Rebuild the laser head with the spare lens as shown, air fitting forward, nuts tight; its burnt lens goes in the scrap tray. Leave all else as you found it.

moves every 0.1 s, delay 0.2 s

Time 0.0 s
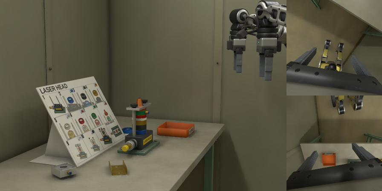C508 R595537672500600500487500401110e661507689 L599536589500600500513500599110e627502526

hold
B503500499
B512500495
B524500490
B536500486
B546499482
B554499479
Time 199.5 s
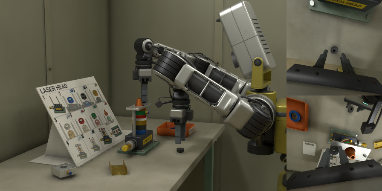C508 R500566658500600500498500400026e559532694 L534601632500600500539500592042e519525564

R500500500500554500500
R500500500500555500500
R500500499500555500500e504492498
R500500499500555500500
R500500499500555500500
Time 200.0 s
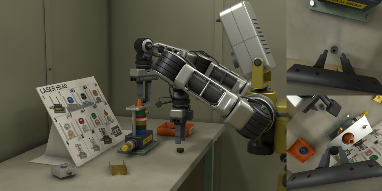C508 R500566658500600500415500448026e561529693 L534601632500600500539500592042e519525564

R500500500500554500500
R500500500500554500500
R500500500500555500500e504491496
R500500500500555500500
R500500499500555500500
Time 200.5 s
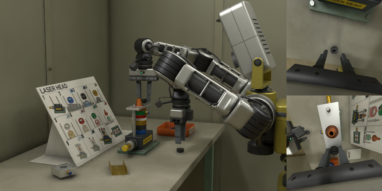C508 R500566658500600500407500536026e562527692 L534601632500600500539500592042e519525564

R500500499500555500500
R500500499500555500500
R500500500500554499500
R500500500500554499500e504490493
R500500500500555500500
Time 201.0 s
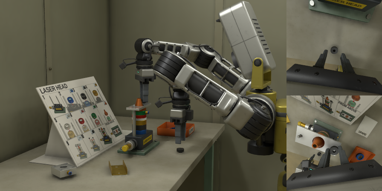C508 R500566658500600500492500600026e564522690 L534601632500600500539500592042e519525564

R500500499500555500500
R500500499500555500500
R500500499500555500500
R500500500500555500500
R500500500500554500500e504491489
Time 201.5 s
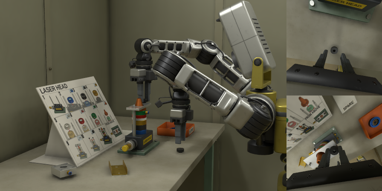C508 R500566659500600500581500558026e566517687 L534601632500600500539500592042e519525564

R500500500500554500500e503493491
R500500499500555500500e500497495
R500500499500551499500
R500500499500532499500
R500500500500512500500
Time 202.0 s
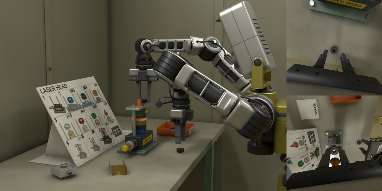C508 R500566659500600500596500471026e568515684 L534601632500600500539500592042e519525564

hold
hold
R500500499500500500511
hold
hold
hold
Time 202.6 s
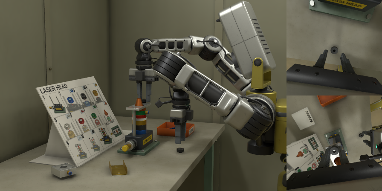C508 R500566658500600500588500453037e568514682 L534601632500600500539500592042e519525564

R500500501500496500500
R500500501500477500500
R500500500500456500500
R500500500500447500500
R500500500500446500500
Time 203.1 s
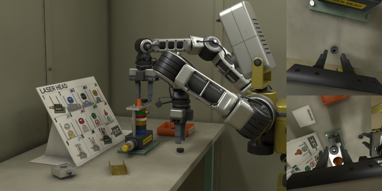C508 R500566658500600500594500466037e568514683 L534601632500600500539500592042e519525564

R500500500500445500500
R500500500500445500500
R500500501500446500500
R500501500500446500500e497506504
R500500500500445500500
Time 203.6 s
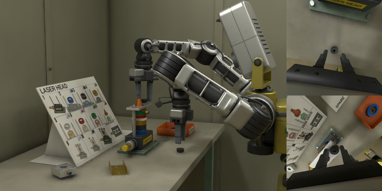C508 R500566658500600500572500570037e565520689 L534601632500600500539500592042e519525564

R500500500500445500500
R500500500500445500500
R500500500500445500500
R500500500500445500500
R500501500500446500500e498505503
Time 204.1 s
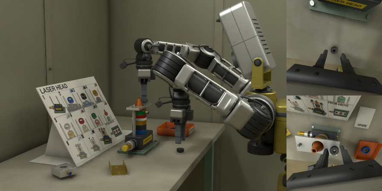C508 R500566658500600500488500599037e563523691 L534601632500600500539500592042e519525564

R500501500500446500500
R500500500500445500500
R500500500499445500500
R500500500500445500500
R500500500500445500500
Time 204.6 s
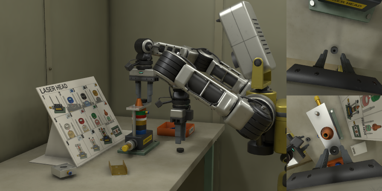C508 R500566658500600500409500541037e562527693 L534601632500600500539500592042e519525564

R500500500500446500500
R500500500500446500500e498503500
R500500500500445500500
R500499499500445500500
R500500500500445500500
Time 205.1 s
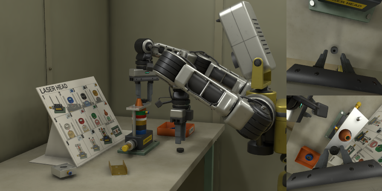C508 R500566658500600500423500436037e560531694 L534601632500600500539500592042e519525564

R500501500500445500500
R500500500500449500500
R500500500500468500500
hold
hold
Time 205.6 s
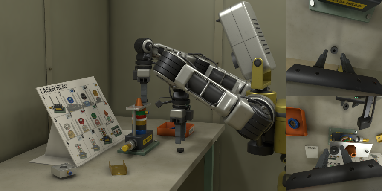C508 R500566658500600500503500400037e558534694 L534601632500600500539500592042e519525564

hold
R500500500501500500463
R500500500501504500500
R500500500500523500500
R500500500500543500500e502493499
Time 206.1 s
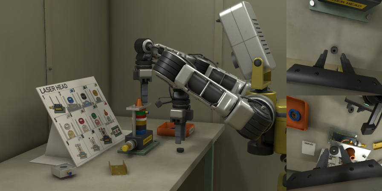C508 R500566659500600500512500401027e558534694 L534601632500600500539500592042e519525564

R500500500500552500500
R500500500500554500500
R500500500500555499500
R500500500500555499500
R500500500500555500500
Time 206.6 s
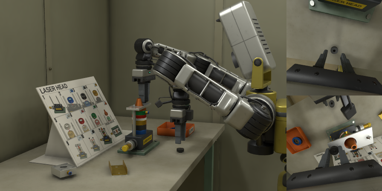C508 R500566658500600500443500418027e559532694 L534601632500600500539500592042e519525564

R500500500501555500500e504491497
R500500500501555500500
R500500500500555500500
R500500500500555500500
R500500500500555499500
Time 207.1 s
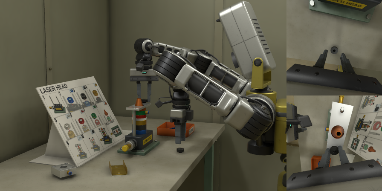C508 R500566658500600500401500516027e561528693 L534601632500600500539500592042e519525564

R500500499500555500500
R500500499500555500500e504491496
R500500499500554500500
R500500500500554500500
R500500499500555500500
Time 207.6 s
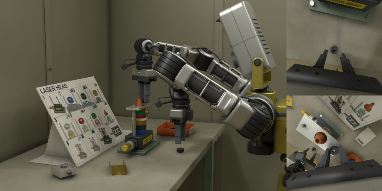C508 R500566658500600500463500593027e563524691 L534601632500600500539500592042e519525564

R500500499500555500500e504491494
R500500499500555500500
R500500499500555500500
R500500499500555500500
R500500499500554500500e505491492
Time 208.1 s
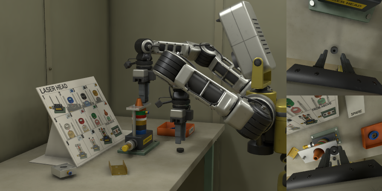C508 R500566659499600500560500580027e565520689 L534601632500600500539500592042e519525564

R500500499500554500500
R500500499500555500500
R500500499500555500500
R500500499500551500500
R500500499500532500500
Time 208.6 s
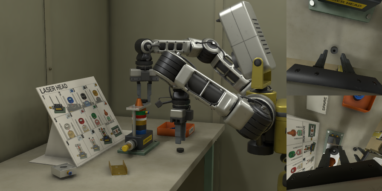C508 R500566659500600500600500491027e567516685 L534601632500600500539500592042e519525564

hold
hold
R500500499500500500500
hold
hold
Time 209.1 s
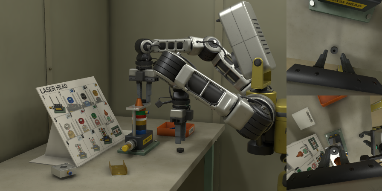C508 R500566659500600501589500454027e568515683 L534601632500600500539500592042e519525564

R500500499500499500510
hold
hold
hold
R500500501500496500500
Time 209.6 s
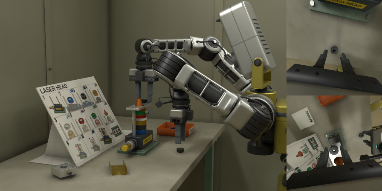C508 R500566658500600501589500453037e568515683 L534601632500600500539500592042e519525564

R500500501500477500500
R500500501500457500500e498504506
R500500500500447500500
R500500500500446500500
R500501500500445500500
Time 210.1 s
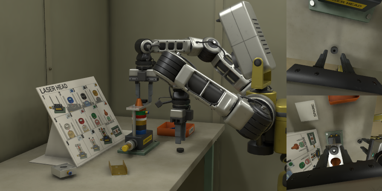C508 R500566659500600500600500495037e567516685 L534601632500600500539500592042e519525564

R500500500500445500500
R500500500500445500500
R500500500500446500500
R500500500499446500500e497506504
R500500500500445500500
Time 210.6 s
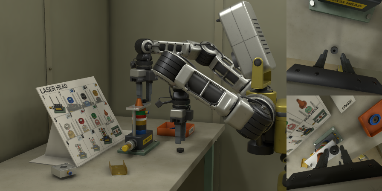C508 R500566658500600500564500577037e565520689 L534601632500600500539500592042e519525564

R500500500500445500500
R500500500500445500500
R500500500500446500500
R500500500500446500500
R500500500500445500500
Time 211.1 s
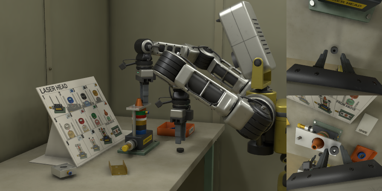C508 R500566658500600500459500591037e562525692 L534601632500600500539500592042e519525564

R500500500500445500500e497505502
R500500500500445500500
R500501500500445500500
R500501500500445500500
R500500500500446500500
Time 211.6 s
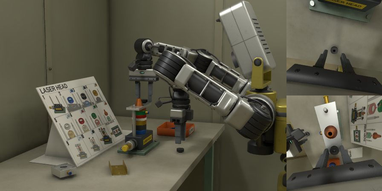C508 R500566658500600500402500522037e561528693 L534600632500600500539500592042e519525564

R500500500500446500500
R500500500500445500500e498503500
R500500500500445499500
R500500500500445500500
R500500500500445500500
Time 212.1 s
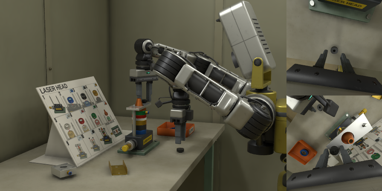C508 R500566658500600500430500428037e559532694 L534601632500600500539500592042e519525564

R500500500500449500500
R500500499500468500500
R500500500
hold
R500500500500500500500
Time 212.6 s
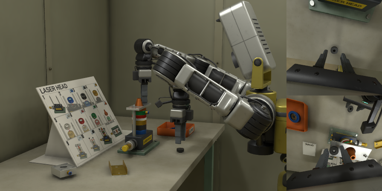C508 R500566658500600500513500401037e558534694 L534601632500600500539500592042e519525564

hold
R500500500500500500463
hold
R500500500500504500500
R500500499499523500500
R500500499499543500500
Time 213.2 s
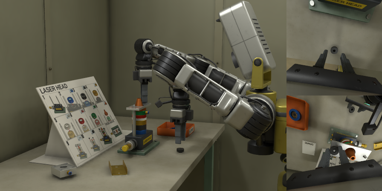C508 R500566659500600501513501401027e558534694 L534601632500600500539500592042e519525564

R500500499500553500500e503492498
R500500500500555500500
R500500500500555500500
R500500500500555500500
R500500500500555500500
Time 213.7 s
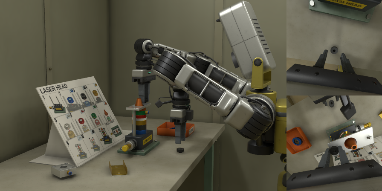C508 R500566658500600500435500424027e560531694 L534601632500600500539500592042e519525564

R500500499500555500500
R500500500500555500500e504492498
R500500500500555500500
R500500500500555500500
R500500500500555500500
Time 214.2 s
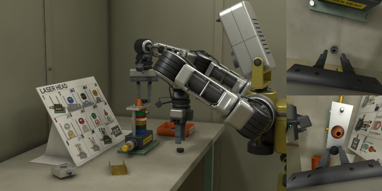C508 R500566658500600500401500517027e561528693 L534601632500600500539500592042e519525564

R500500500500555500500
R500500500500555500500e504491496
R500500500500555500500
R500500500500555500500
R500500499500555500500
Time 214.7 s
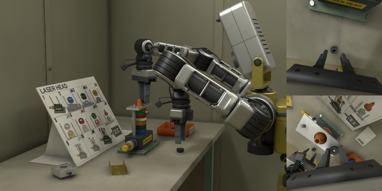C508 R500566658500600500454500589027e563525692 L534601632500600500539500592042e519525564

R500500499500555500500
R500500499500555500500e504490493
R500500500500555500500
R500500500500555500500
R500500499500555500500
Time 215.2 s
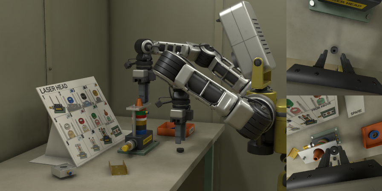C508 R500566659500600500552500585027e565521690 L534601632500600500539500592042e519525564

R500500499500556500500
R500500500500552500500
R500500501500534500500
R500500501
hold
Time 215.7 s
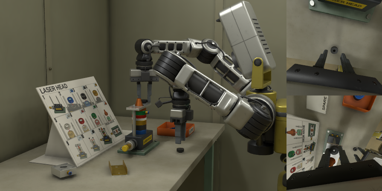C508 R500567658499600500600501497027e567517686 L534601632500600500539500592042e519525564

hold
R500500500500512500500e501497495
R500500500500523500500
R500500500500527500500
R500500501500525499500
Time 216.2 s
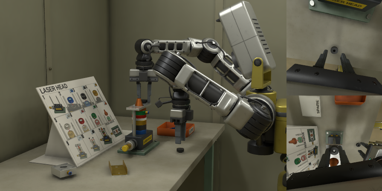C508 R500567658500600500598500481027e567516684 L534601632500600500539500592042e519525564

R500500500500516499500
R500500500500507500500
hold
hold
R500500500500501500514
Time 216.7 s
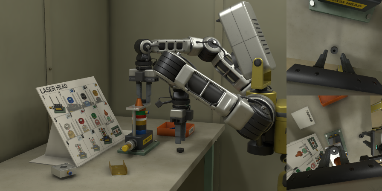C508 R500567658500600500589500455027e567515683 L534601632500600500539500592042e519525564

hold
L500504500
R500500500500501500500 L500508500
L500512500
L500514500
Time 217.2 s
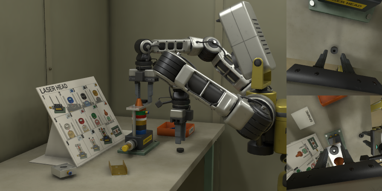C508 R500567658500600500589500454041e567515683 L534601632500600500539500592042e519525564

L500514500
L501512500
L501509500
L500506500
hold
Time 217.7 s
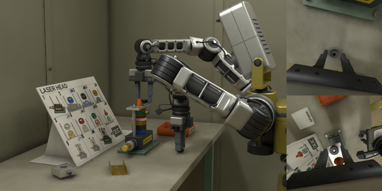C508 R500567658500600500589500454041e567515683 L534608632500600500539500592042e518528566

hold
hold
L500500500500500500460
L500500500499500500460
L500500500499500500469
hold
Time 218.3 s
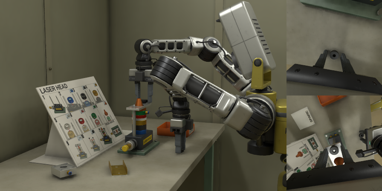C508 R500567658500600500589500454041e567515683 L534610632500600500539500592030e517529567

L500499500
L500498500
L500493500e503494498
L500488500e504492496
L500486500e503493495
